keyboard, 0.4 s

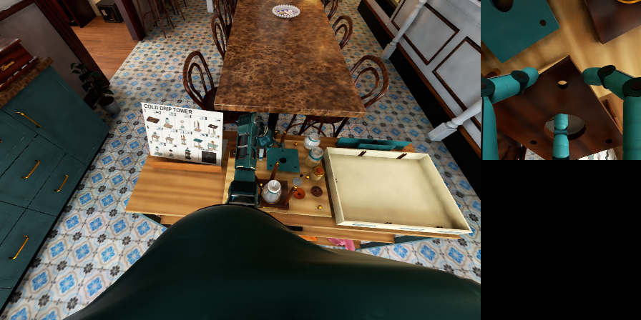R 95 705 479, 0 100 0, -90 1 -44, 61, tips 0 -38 152, 31 18 151, -36 21 152. Base. Head -11 59. Camera 869, 0 85 52, 100 0 0

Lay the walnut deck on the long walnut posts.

> d18 r80 s36 q3 x15 middle 0 -1 0
